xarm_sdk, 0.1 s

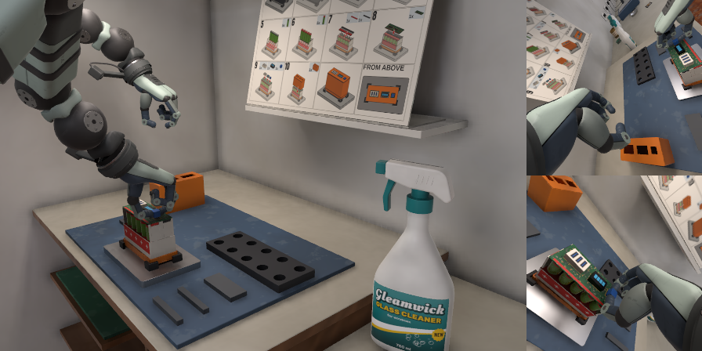R 450 9 102, 5 0 -100, 100 1 5, 2, tips 15 28 90, 16 49 91, 5 37 54, -8 35 47. L 562 232 209, 0 -1 -100, -59 81 0, 12, tips 14 -22 90, 14 -57 91, 6 -37 62, -8 -34 56. Base. Camera 192 -672 378, 55 79 -28, 81 -58 -2
right.set_servo_cartesian([450.5, 9.2, 102.0, 177.3, -0.1, 90.5])
right.set_gripper_position(23)
right.move_thumb(14.9, 28.2, 89.8)
right.move_index(15.8, 48.9, 91.3)
right.move_middle(5.3, 37.1, 53.5)
right.move_ring(-8.1, 35.2, 47.3)
left.set_servo_cartesian([562.0, 231.8, 209.5, -179.8, -0.2, -144.0])
left.set_gripper_position(132)
left.move_thumb(14.5, -22.0, 90.5)
left.move_index(14.2, -57.1, 91.4)
left.move_middle(5.6, -37.0, 61.9)
left.move_ring(-8.2, -33.8, 55.5)
base.move(0.0, 0.0, 0.0)

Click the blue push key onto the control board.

right.set_servo_cartesian([451.1, 9.4, 98.3, 177.2, -0.2, 90.5])
right.set_gripper_position(0)
right.move_thumb(15.7, 33.4, 87.7)
right.move_index(16.5, 43.8, 88.9)
right.move_middle(5.4, 37.2, 53.6)
right.move_ring(-8.1, 35.3, 47.2)
left.set_servo_cartesian([561.8, 231.6, 209.6, -179.8, -0.2, -144.0])
left.move_thumb(14.4, -21.5, 90.6)
left.move_middle(5.7, -37.0, 62.0)
left.move_ring(-8.2, -33.3, 55.9)
base.move(0.0, 0.2, 0.0)
